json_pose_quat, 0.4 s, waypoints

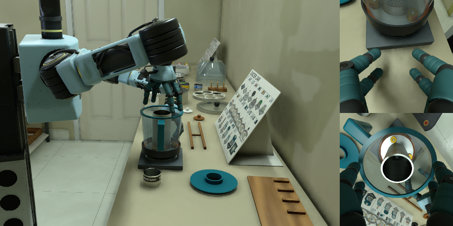R 383 -90 210, 0 0 -100, -44 90 0, 112, tips 18 -64 131, 19 65 132, -19 64 131, -19 -64 131. L 442 23 45, -34 -64 -68, -88 47 0, 48, tips 19 32 131, 19 -32 131, -19 -31 131, -19 31 131. Base. Camera 46 -1102 521, 32 90 -31, 94 -33 2
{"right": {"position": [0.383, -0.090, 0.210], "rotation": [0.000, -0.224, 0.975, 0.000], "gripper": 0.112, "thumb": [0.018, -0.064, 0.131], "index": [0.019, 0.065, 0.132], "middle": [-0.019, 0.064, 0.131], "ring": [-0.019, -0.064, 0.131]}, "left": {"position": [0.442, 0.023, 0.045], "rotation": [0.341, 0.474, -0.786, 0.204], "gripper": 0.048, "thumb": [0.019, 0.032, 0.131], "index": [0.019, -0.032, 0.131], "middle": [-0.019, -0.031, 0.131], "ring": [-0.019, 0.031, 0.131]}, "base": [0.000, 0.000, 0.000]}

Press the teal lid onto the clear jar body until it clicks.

{"right": {"position": [0.408, -0.135, 0.221], "rotation": [0.000, -0.236, 0.972, 0.001], "gripper": 0.075, "thumb": [0.018, -0.043, 0.131], "index": [0.019, 0.045, 0.132], "middle": [-0.019, 0.043, 0.131], "ring": [-0.019, -0.043, 0.131]}, "left": {"position": [0.461, 0.078, 0.098], "rotation": [0.326, 0.487, -0.784, 0.204], "thumb": [0.018, 0.031, 0.131], "index": [0.019, -0.031, 0.131]}}
